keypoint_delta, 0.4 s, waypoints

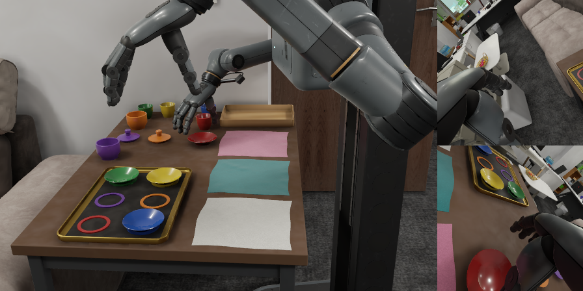R -83 522 1432, -8 100 2, -73 -5 -69, 96, tips 17 -19 118, 30 112 120, 6 113 122, -19 113 118. L -103 195 702, 0 100 0, 100 0 9, 96, tips 17 13 122, 29 -106 123, 6 -107 125, -18 -107 121. Base. Camera 584, -2 38 92, 100 4 0

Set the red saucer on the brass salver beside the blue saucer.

R510515515501499501501500501t500499500i500500500m500500500r500500500 L499500500 B500500500
